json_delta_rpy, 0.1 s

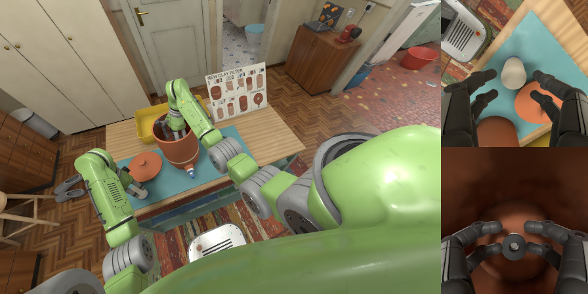R 582 23 206, -13 34 -93, 93 36 0, 28, tips 19 -23 130, 18 20 129, -18 24 131, -18 -26 130. L 452 262 126, 0 0 -100, 75 66 0, 54, tips 18 35 146, 18 -35 147, -18 -35 147, -18 35 147. Base. Camera 99 -25 815, 50 -20 -84, -38 -93 0

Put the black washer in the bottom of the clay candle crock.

{"right": {"position": {"x": -0.8, "y": 0.6, "z": -3.9}}}
